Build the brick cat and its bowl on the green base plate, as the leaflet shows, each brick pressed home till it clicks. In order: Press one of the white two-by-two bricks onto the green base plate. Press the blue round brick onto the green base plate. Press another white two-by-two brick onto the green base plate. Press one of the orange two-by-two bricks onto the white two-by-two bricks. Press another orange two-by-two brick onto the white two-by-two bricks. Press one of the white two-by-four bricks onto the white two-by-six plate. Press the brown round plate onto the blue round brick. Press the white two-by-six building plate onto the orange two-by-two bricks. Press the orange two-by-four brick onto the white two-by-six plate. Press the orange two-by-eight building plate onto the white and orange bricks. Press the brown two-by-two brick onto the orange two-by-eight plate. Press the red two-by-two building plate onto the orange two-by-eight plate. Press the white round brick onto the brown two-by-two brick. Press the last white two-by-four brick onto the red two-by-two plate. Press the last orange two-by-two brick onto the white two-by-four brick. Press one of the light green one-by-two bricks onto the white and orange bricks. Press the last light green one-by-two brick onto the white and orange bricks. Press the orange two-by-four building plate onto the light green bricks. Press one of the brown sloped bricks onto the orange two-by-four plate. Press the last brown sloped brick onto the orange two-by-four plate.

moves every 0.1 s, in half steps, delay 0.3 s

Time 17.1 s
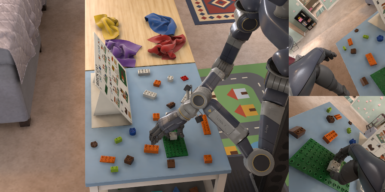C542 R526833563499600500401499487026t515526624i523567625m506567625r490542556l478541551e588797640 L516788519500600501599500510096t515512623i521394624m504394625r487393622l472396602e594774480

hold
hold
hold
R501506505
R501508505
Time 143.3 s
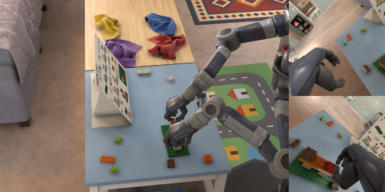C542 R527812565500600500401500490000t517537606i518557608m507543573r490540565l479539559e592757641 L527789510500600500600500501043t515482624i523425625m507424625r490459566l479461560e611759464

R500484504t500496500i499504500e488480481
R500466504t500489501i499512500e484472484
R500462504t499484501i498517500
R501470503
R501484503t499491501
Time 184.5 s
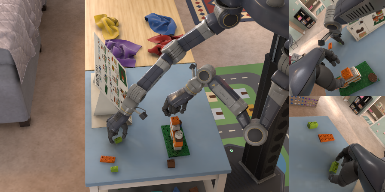C542 R464835559500600499415500448026t515519625i515575625m506544574r490540566l478539559e530773638 L527797563500600500599500515043t515482624i524424625m506425625r490459566l479461560e604788523

Rt500505500i500495500
Rt500501500i500499500
Rt500508497i501493498m500500499r500500499
Rt501516495i502485496m500500497r500500497l501500497
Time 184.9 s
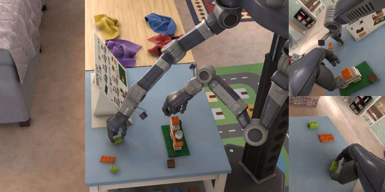C542 R464835559500600499415500448016t515526625i515570626m506544574r490540566l478539559e530773638 L527797563500600500599500515043t515482624i524424625m506425625r490459566l479461560e604788523

Rt502521493i503480494
Rt502519494m500500497r500500497
R504488505m500500497r500500497l501500498
R507466508500498500500m500500497r500500497l501500498
R510440515500496500500m500500497r500500497l500500498e488486528
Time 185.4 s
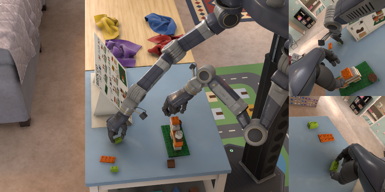C542 R464835559500600499415500448014t515528624i516569625m506544572r490540564l479539557e530773638 L527797563500600500599500515043t515482624i524424625m506425625r490459566l479461560e604788523

R512414523500496500500m500500497r500500497l500500498
R513400526500494500500
R514396527500494500500m500500497r500501497l500501498
R517398531501492498500e481468533
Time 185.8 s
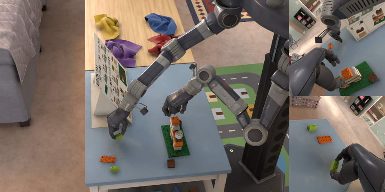C542 R465827560500600499415499447013t515528624i516569625m506544568r490540561l479539555e529772642 L527797563500600500599500515043t515482624i524424625m506425625r490459566l479461560e604788523

R521404540501490498500e482466538
R529416554501488498500t502518495m500501498r499501499l500501499
R537434572501484498500
R543458585501480498500
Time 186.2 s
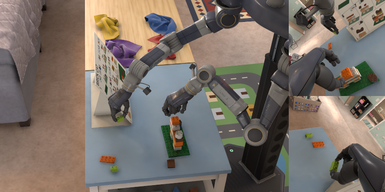C542 R468804566499600499418499443013t515528624i516569625m506544565r491541557l479540552e527767651 L527797563500600500599500515043t515482624i524424625m506425625r490459566l479461560e604788523

R547480594500480500500r500501499l500501499
R549494598500478500500e553516575
R549500598501478498500e558512571
R547502594501478498500e560512560
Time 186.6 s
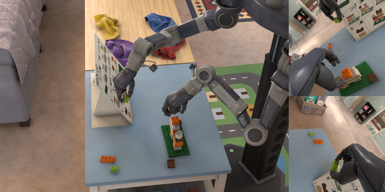C542 R475790581500600500425499434014t515528624i516569625m506545563r490542557l478541552e530766664 L527797563500600500599500515043t515482624i524424625m506425625r490459566l479461560e604788523

R545504589501478498500e561512550
R538502573501482498500
R528502551501488498500
R515502530501494498500
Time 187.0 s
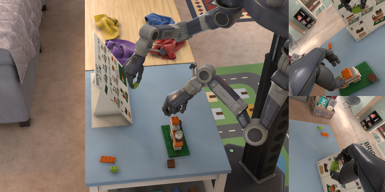C542 R486788605499600500438499421014t515528624i516569625m506545563r490542556l478542551e548772682 L527797563500600500599500515043t515482624i524424625m506425625r490459566l479461560e604788523

R507502511
hold
hold
hold
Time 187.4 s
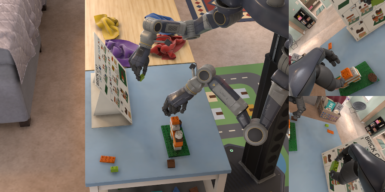C542 R491789615499600500444500417014t515528624i516569625m506545563r490542556l478542551e553773685 L527797563500600500599500515043t515482624i524424625m506425625r490459566l479461560e604788523

B499505497
Rt503518495r500501500 B497513491
B496523484
B495532477
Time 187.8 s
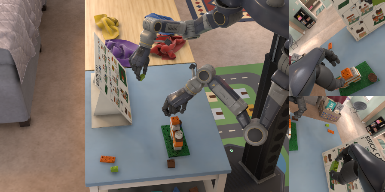C542 R491789615500600500444500417014t515528624i516569625m506545563r490542556l478542551e553773686 L527797563500600500599500515043t515482624i524424625m506425625r490459566l479461560e604788523

B493541472
R506500513 B492548467
B491554463
B491558459
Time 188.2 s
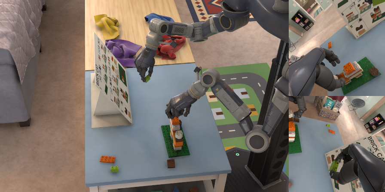C542 R499789612500600501440501420014t516528624i516569625m506545563r490543556l478542551e564773682 L532798558500600501600500509043t515482624i524424625m506425625r490459566l479461560e606788516

B490563456
B490566454
B490566454
B490566454
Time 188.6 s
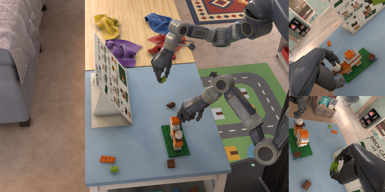C542 R520787607499600500429500429014t516528624i516569625m506545563r490543556l478542551e594773665 L546797549499600501600501495043t515482624i524424625m506425625r490459566l479461560e609787496

B490565454
B490561456
B490557460
B491552464
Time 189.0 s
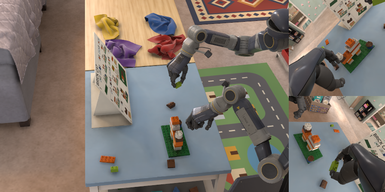C542 R535789600500600500421500439014t516528624i516569625m506545563r490543556l478542551e614773650 L553797539500600500598500483043t515482624i524424625m506425625r490459566l479461560e610786481

B493545468
B494537474
B495528479
B497520485
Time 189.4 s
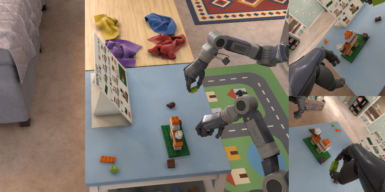C542 R553788591499600500413499450014t516528624i516569625m506545563r490543556l478542551e639773626 L563797528499600500595501470043t515482624i524424625m506425625r490459566l479461560e610786459

B498512492
B499506496
B502508494
B507515488
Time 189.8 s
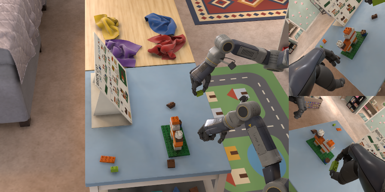C542 R556789585500600501411500454014t516528624i516569625m506545563r490543556l478542551e645772618 L563798522500600501594500465043t515482624i524424625m506425625r490459566l479461560e611787451

B512525480
B515534474
B518541468
B522547463
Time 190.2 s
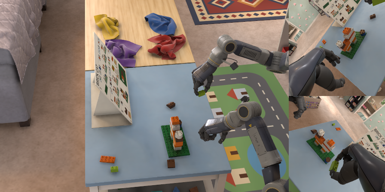C542 R557789586500600499410500456014t516528624i516569625m506545563r490543556l478542551e646773615 L562798523500600500593500463043t515482624i524424625m506425625r490459566l479461560e608787449

B525552458
B527555455
B528558453
B529560452
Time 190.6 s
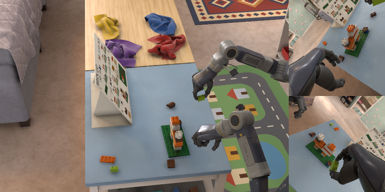C542 R556789577500600500406500466014t516528624i516569625m506545563r490543556l478542551e647772600 L554797514500600500588500453043t515482624i524424625m506425625r490459566l479461560e594788437

B529560451
B528558452
B527556454
B525553458
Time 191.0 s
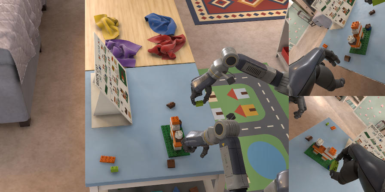C542 R553789568500600500402500480014t516528624i516569625m506545563r490543556l478542551e647773578 L542798506500600500580500441043t515482624i524424625m506425625r490459566l479461560e571787425

B522548462
B519541466
B516535472
B512527478
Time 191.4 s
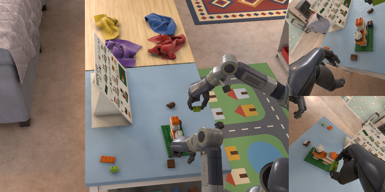C542 R549789560500600500400500494014t516528624i516569625m506545563r490543556l478542551e644773556 L530798500500600500571500430043t515482624i524424625m506425625r490459566l479461560e546787415

B508518485
B505510492
B503505496
B506506494
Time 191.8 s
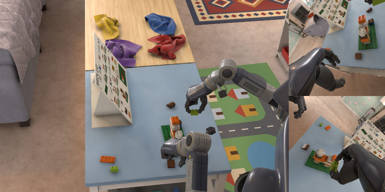C542 R547789555500600500400500503014t517528624i516569625m506545563r490543556l478542551e640773541 L522798497500600500565500424043t515482624i524424625m506425625r490459566l479461560e529787411

B513513487
B520520478
B527527472
B533533466
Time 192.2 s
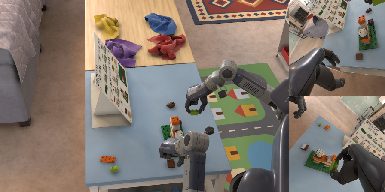C542 R547789556500600500400500504014t517528624i516569625m506545563r490543556l478542551e639773539 L522797498500600500564500423043t515482624i524424625m506425625r490459566l479461560e526787411

B538537461
B542540457
B545543453
B547545451
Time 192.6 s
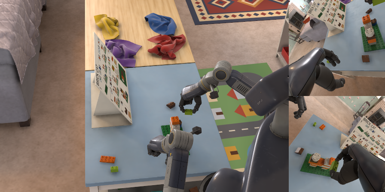C542 R540789556500600500401500514014t517528624i516569625m506545563r490543556l478542551e632772533 L509798501500600500556500417043t515482624i524424625m506425625r490459566l479461560e509787414

B548546450
B548546451
B546545452
B544542454
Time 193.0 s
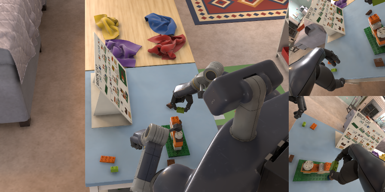C542 R532789560500600500404500528014t517528624i516569625m506545563r490543556l478542551e619772523 L493798510500600500544500410043t515482624i524424625m506425625r490459566l479461560e481787423

B541539457
B536535462
B530531468
L502498497 B525525474
